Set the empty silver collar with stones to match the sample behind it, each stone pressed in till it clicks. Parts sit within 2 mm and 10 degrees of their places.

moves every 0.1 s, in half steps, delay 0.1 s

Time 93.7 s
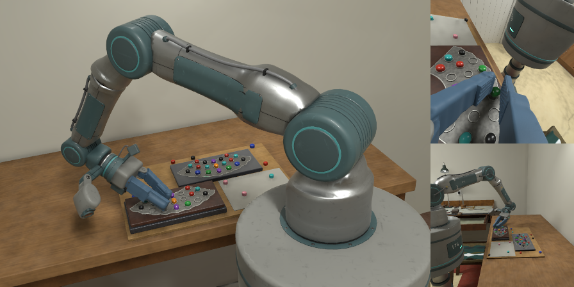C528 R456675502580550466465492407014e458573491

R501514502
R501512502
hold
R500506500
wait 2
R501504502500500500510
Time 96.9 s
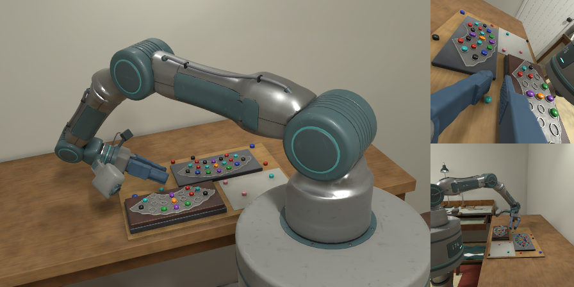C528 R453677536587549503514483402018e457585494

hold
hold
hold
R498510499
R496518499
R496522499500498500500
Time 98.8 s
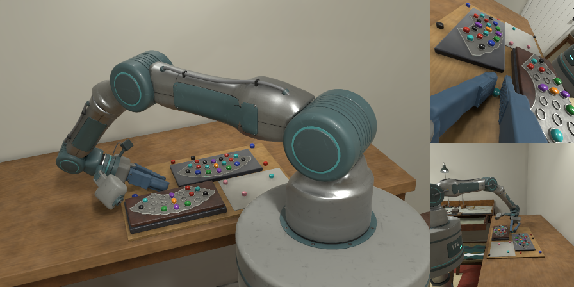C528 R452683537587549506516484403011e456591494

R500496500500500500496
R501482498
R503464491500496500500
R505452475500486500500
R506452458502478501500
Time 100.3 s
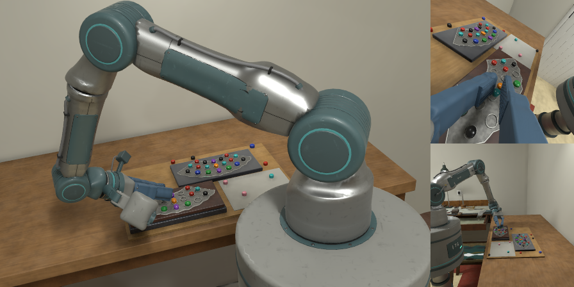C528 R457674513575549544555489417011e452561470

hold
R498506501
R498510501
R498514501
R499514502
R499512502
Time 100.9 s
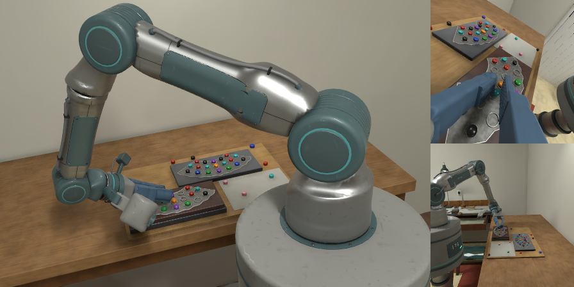C528 R457676513575549544555489417011e451562470

R499508502
R501506502
hold
hold
R500504500500500500510
R500504500500500500505
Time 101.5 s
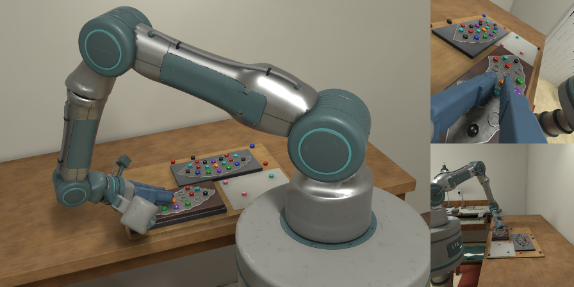C528 R457677513575550544555489417011e451563470

hold
hold
R499498504
R499488504
R495482504
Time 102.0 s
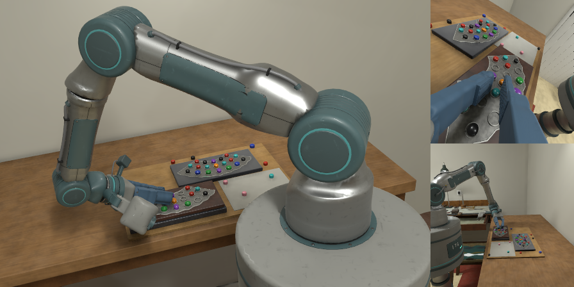C528 R457676513575549544555489417016e451563470

R485484505
R479492506
R485504505
R493516504
R499522502
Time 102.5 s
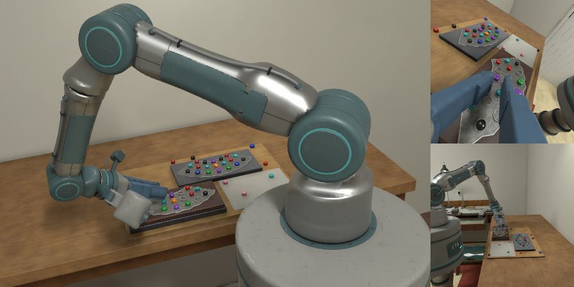C528 R453674514575549544555489417016e451562469

R501520502
hold
hold
R502492508
R505472517
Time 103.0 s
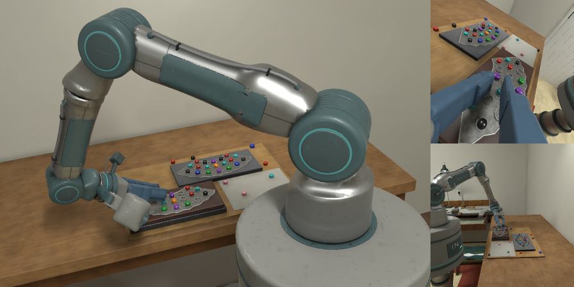C528 R453674514575549544555489417016e451563469

R515464552
R524476587498500501500
R531490610496500499500
R532500614
R532508614
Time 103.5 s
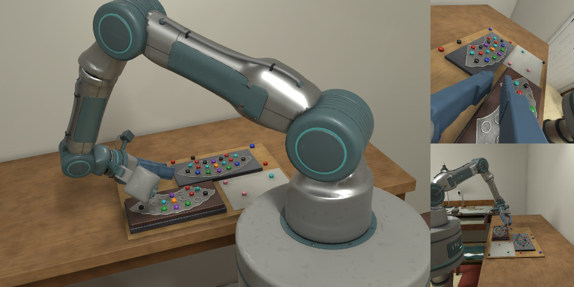C528 R459668534575550542555487418016e458559482

R532512614499498498500
R532514614
R532518614499498498500
R532520614499498498500
R531524612498498499500
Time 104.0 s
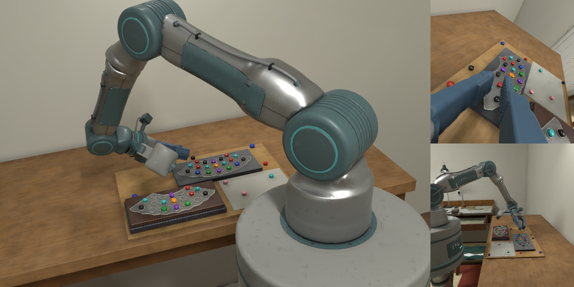C528 R467671560576550542555485418016e464565495

R529530604
R522536589499498498500
R512536555
R502528522
R499516502
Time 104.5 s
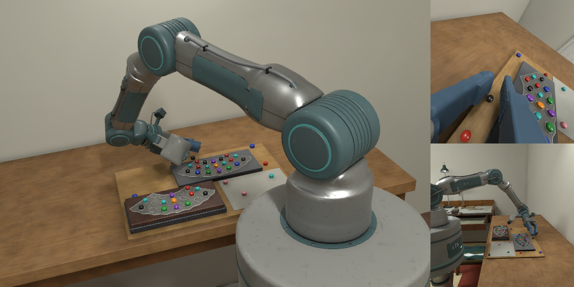C528 R473678580577550541555483418016e470578508

hold
hold
hold
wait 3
R498502499
hold
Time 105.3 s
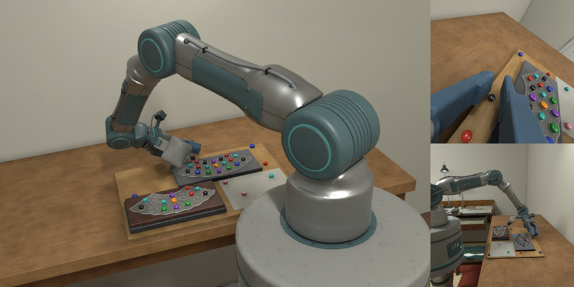C528 R472679580576549542555484418016e469580508

hold
hold
R498512501
R498518499
R498522499
R498518499
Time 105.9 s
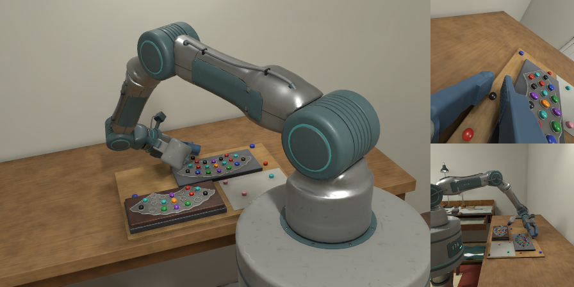C528 R472681580576549542555483418016e469582508

R500518500
R500514500
hold
R498506501500500500503
R500506500500500500503
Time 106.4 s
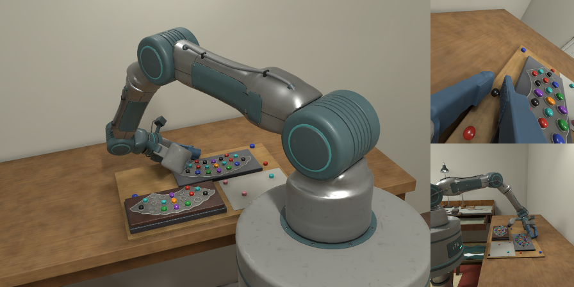C528 R472683580576549542555484418015e469584508

R500506500498500501503
hold
hold
R499506498500500500500
R498506501
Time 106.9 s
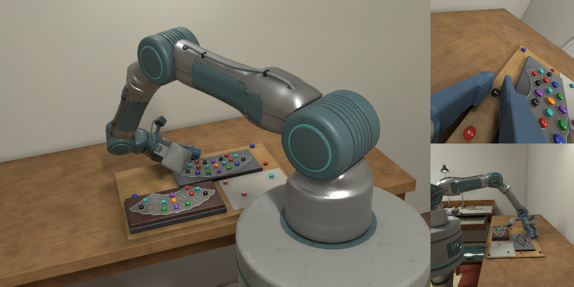C528 R472683580576550542555484418016e469583508

hold
hold
hold
R498506501500500500491
hold
hold
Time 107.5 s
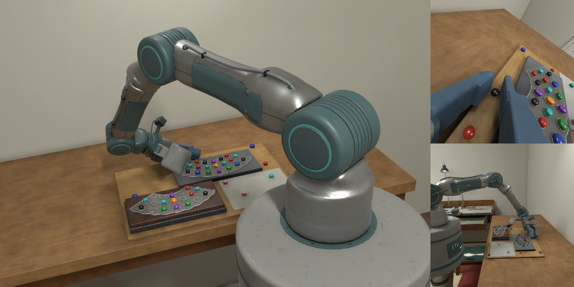C528 R472683580576549542555484418012e469584508

hold
R500498500
R499484498498500501495
R497468484
R495458462500502500500
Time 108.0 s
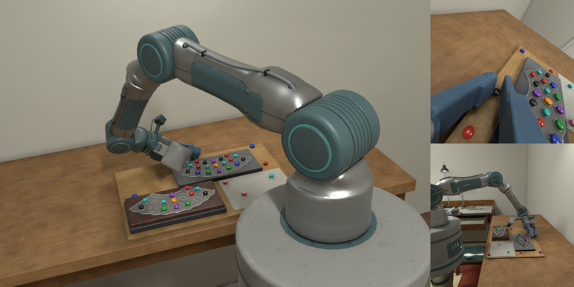C528 R472681580576550542555484418010e469582508

R493460435502504501500
R491466415
R492476404502506499500
R491482398502506499500
R491488398502506499500
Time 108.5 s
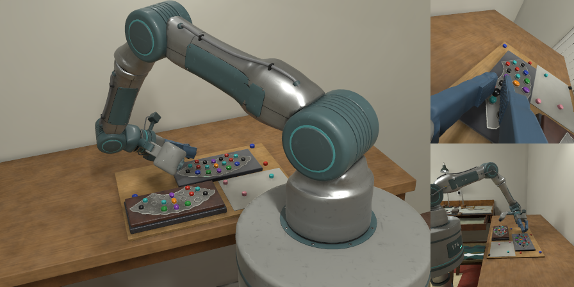C528 R470672561577550541554486417010e466568499

R490492397501506502500
R490498397501508502500
R490500397
R491504400502506499500
R491508407502506499500
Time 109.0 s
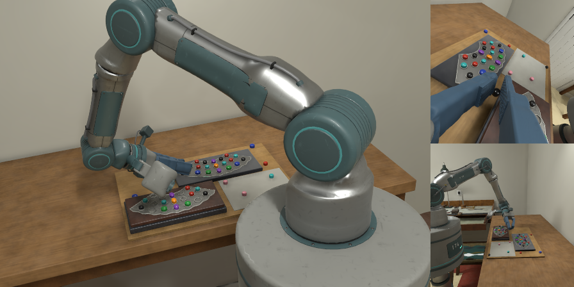C528 R468671532577550539551488415010e459558484

R493516429500506500500
R497522463
R500520492
hold
hold
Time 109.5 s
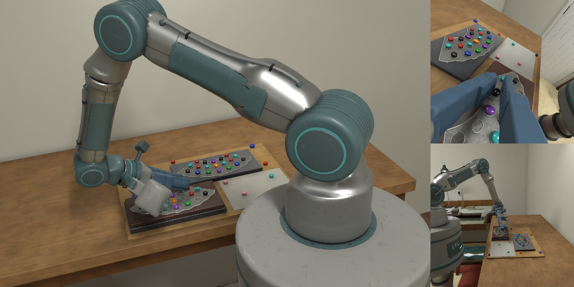C528 R467674523579550537548488413010e456559479

hold
R498510501
R498514501
R498516501
R501512502
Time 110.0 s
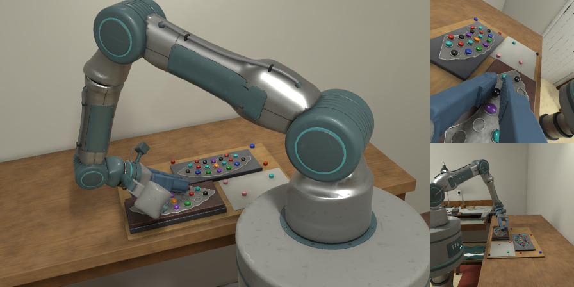C528 R467675523578550537548488413010e456561479

R501512502
R501510502
hold
hold
R501502502
hold
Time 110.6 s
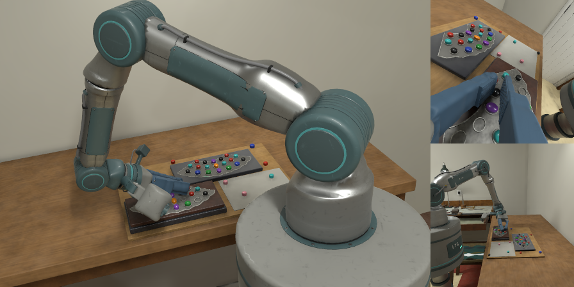C528 R467677523579550537548488413010e455562480

hold
hold
R500504500500500500510
R500504500500500500504
hold
R499494502
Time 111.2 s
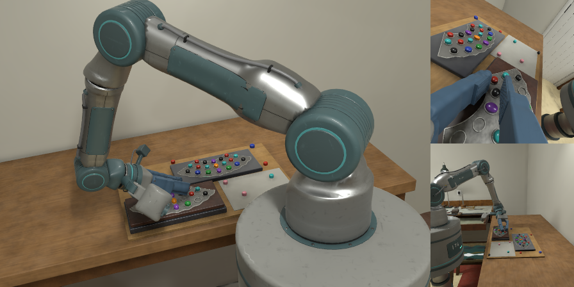C528 R467677523578550537548489413020e456562480

R497486503
R489482505
R481486506
R481496506
R487508506
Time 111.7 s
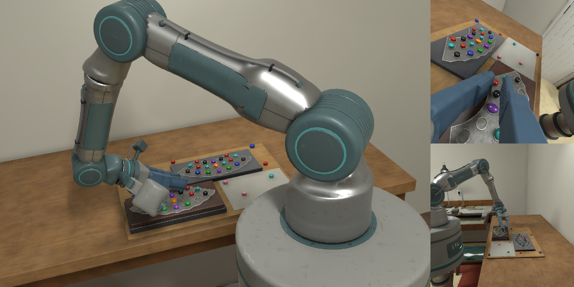C528 R465673523578550537548489413015e456560479

R495518504
R499520502
R501518502
hold
R502516501
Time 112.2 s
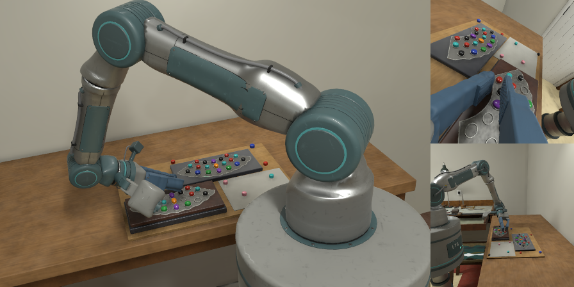C528 R463674524579549537548488413015e455562479

hold
hold
R502496506499500502503
R501478516
R496472549
R492484579498500501500
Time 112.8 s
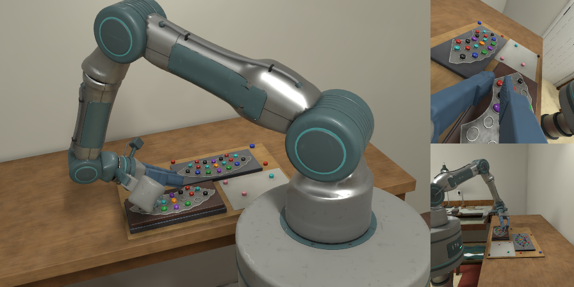C528 R463671526578550537549488413017e456560480

R488498602498500499500
R488506608498500499500
R488512608
R488516608499500498500
R488518606499498498500
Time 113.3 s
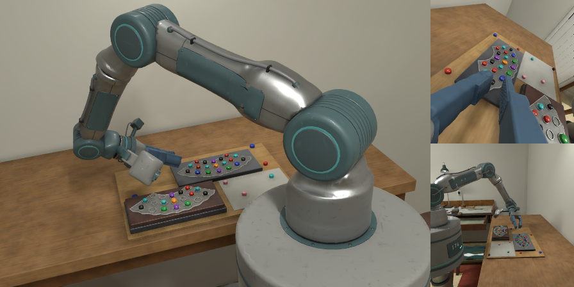C528 R461671551579550535548486413018e460567492

R488520606498498499500
R490524599
R490530586499498498500
R493532552
R496528522
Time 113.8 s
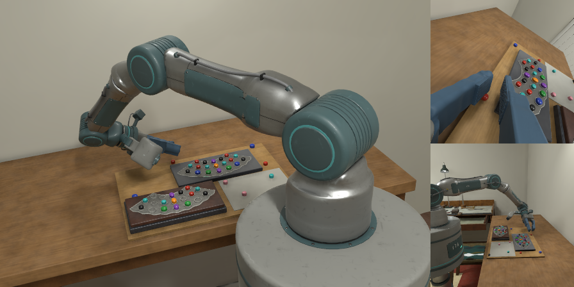C528 R458676575580550534547483413018e463586503

hold
R498508501
hold
hold
hold
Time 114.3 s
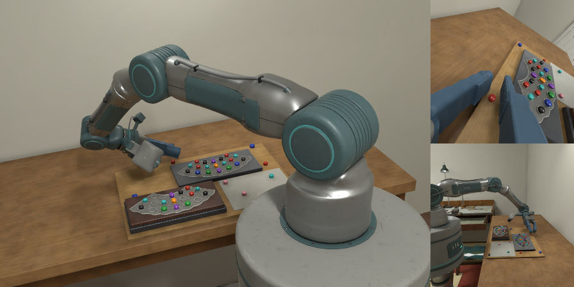C528 R458679576580549535548484414018e464592504

R497510497
R494518495
R497522497
R498520501
R498516501
R500514500
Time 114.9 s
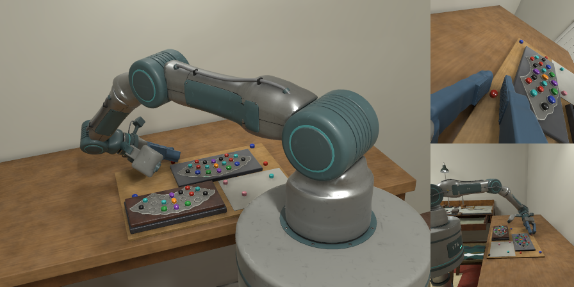C528 R457682575580549535548484414018e463595504

hold
hold
R500504500
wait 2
R500504500499500498489
hold
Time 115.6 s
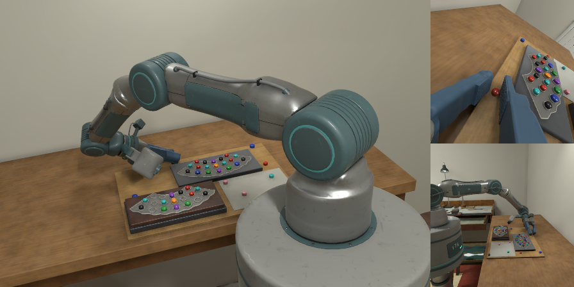C528 R457683575579550535548484414017e463596504

hold
hold
hold
hold
R499494498500500500496
R499478496
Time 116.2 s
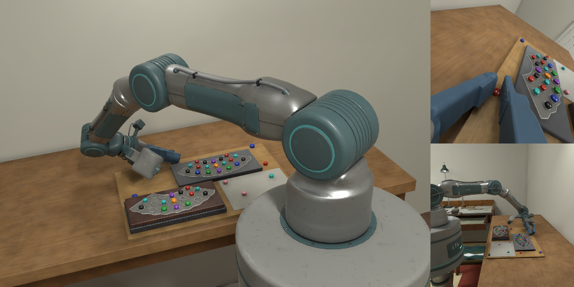C528 R457683575580549535548484414010e463596504

R496462478501500502500
R491454448
R486456419
R485466400502502499500
R484478390502502501500
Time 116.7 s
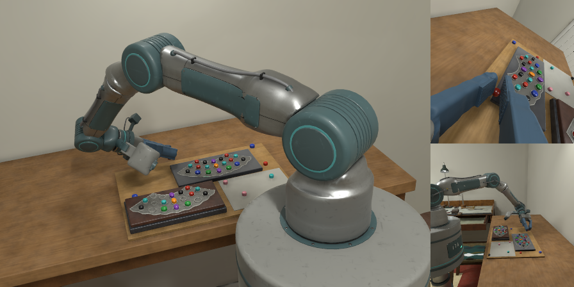C528 R455674563579550536549485414010e460578496

R482486384
R482492382501502502500
R482498384
R481502389502502501500
R483508394
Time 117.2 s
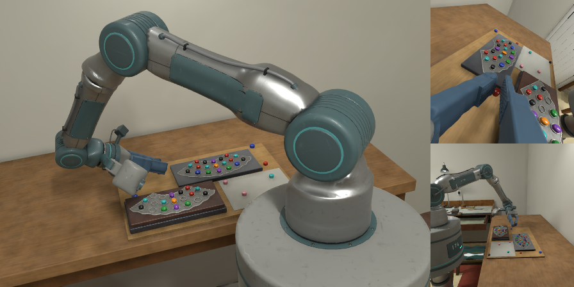C528 R452671537578550537549487414010e455568484

R486516419
R494522458500502500500
R499520490
hold
hold
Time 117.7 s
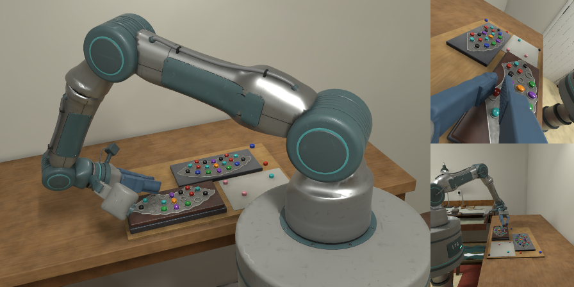C528 R449673521579549537548489413010e451568475

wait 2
R501504502
hold
R501504504
hold
R501504502
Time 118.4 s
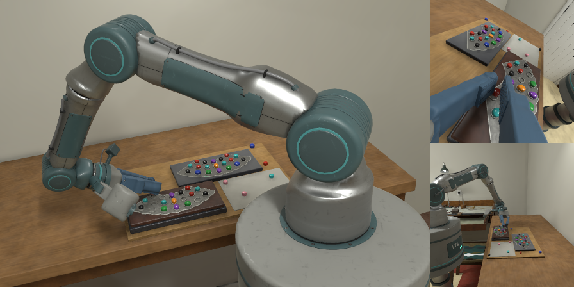C528 R449674521578550537548489413010e451568475

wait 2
R500508500
R500512500
R500514500
R500512500
R501510502
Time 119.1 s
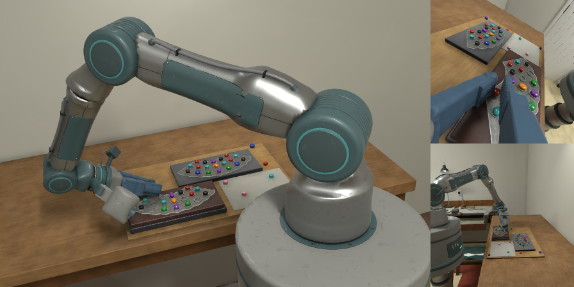C528 R449676521579550537548489413010e451569475

R501508502
R501506502
hold
hold
R501502502
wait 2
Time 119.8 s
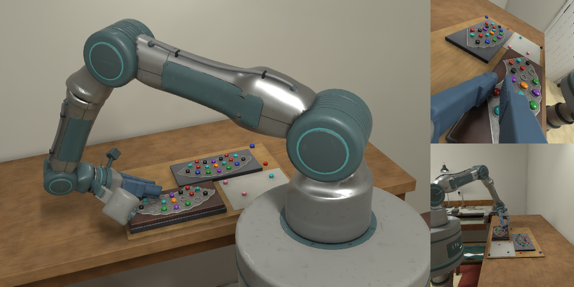C528 R449676521578550537548489413010e450570475

hold
R501504502500500500510
R501504502500500500505
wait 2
R500500500
R500492500
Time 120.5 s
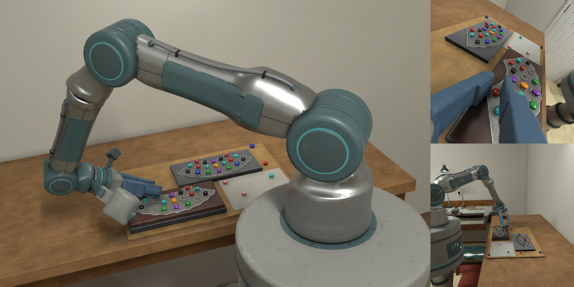C528 R449676521578550537548489413015e450570475

R495484504
R486484508
R480490510
R483502507
R491512505
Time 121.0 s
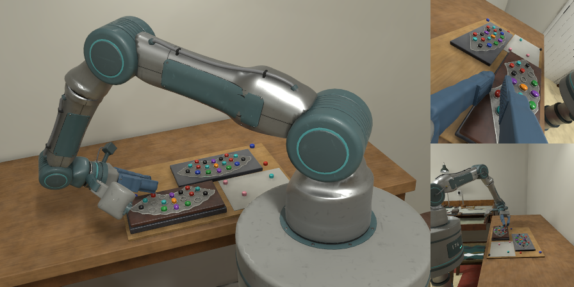C528 R446673522578550537548489413015e451569475

R499520502
R502520501
R502520501
hold
hold
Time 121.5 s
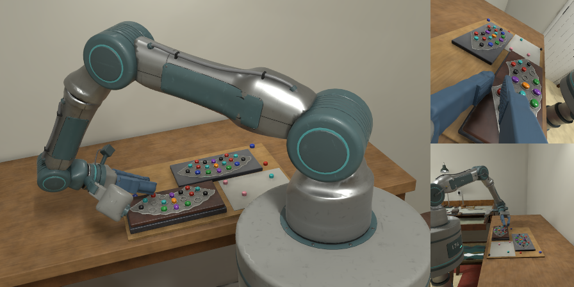C528 R446674522579549537548489413015e450571475

R501502504499500502505
R496488507
R478488523498500501500
R458502540
R449524546498500499500
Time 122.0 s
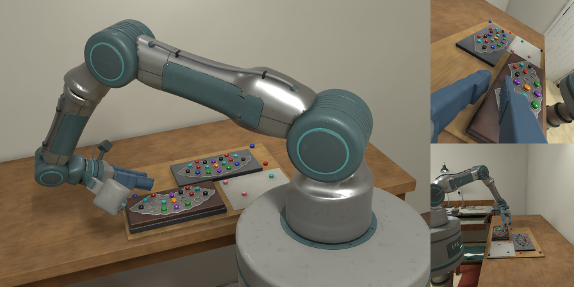C528 R442673526579550537548488413020e450573477

R456534540
R472534525
R489528512
hold
R501508502
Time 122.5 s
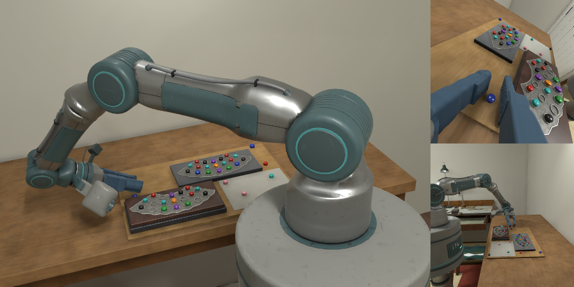C528 R436679532579549536548487413020e448585479

hold
R500504500
hold
hold
hold
R500502500
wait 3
R498510501
R498516499
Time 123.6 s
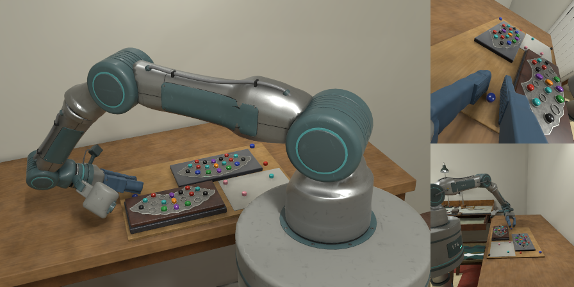C528 R435679531579550537548487413020e448585479

R498520499
R499520498
R500518500
R498514501
R499510502
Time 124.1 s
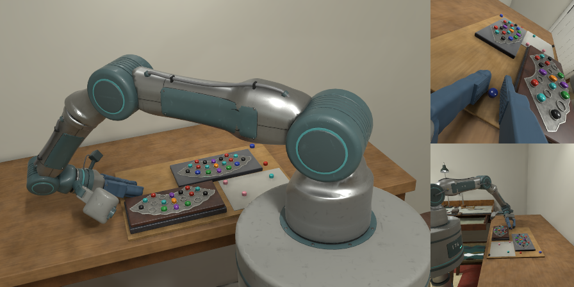C528 R435683531579549536548487413020e448589479

R501506502
hold
R502504499498500499500
hold
hold
hold
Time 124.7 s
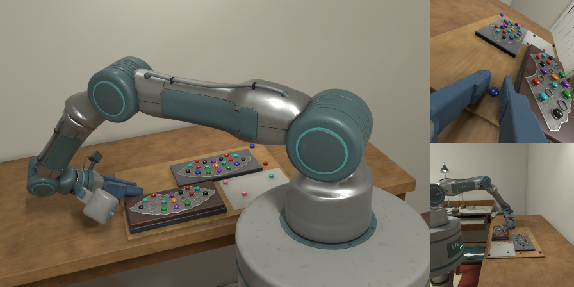C528 R435683531579549536548487413020e448589479

R501506502500500500488
hold
hold
R502504499
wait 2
R501496502
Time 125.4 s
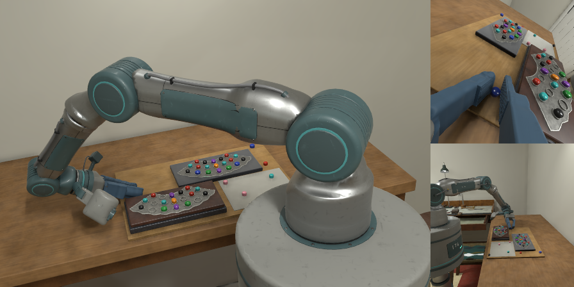C528 R435683531579549536548487413014e448589479

R501484502
R505466494
R510452485500504500500
R521446465502508501500
R533454444502512501500
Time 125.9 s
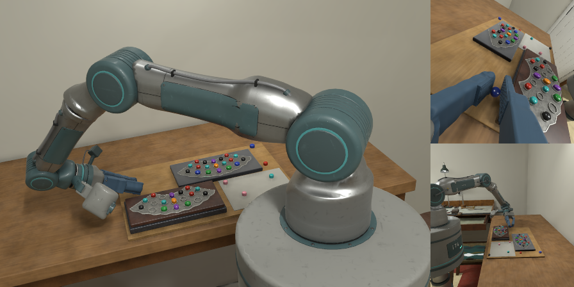C528 R436676529579550535547487413014e449579478

R543468427504514501500
R547482419504516501500
R545498420502518501500
R542512425502516501500
R532522445502514501500
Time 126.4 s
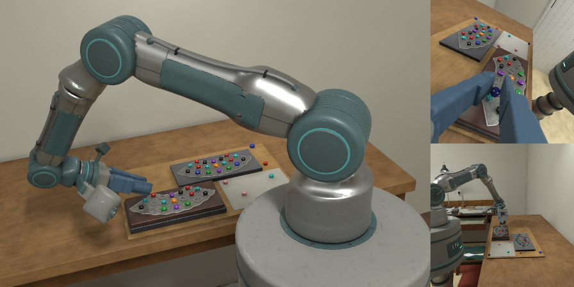C528 R446670512582550529538491408014e450567472

R517524472
R505520494
R501512502
R499506502
hold
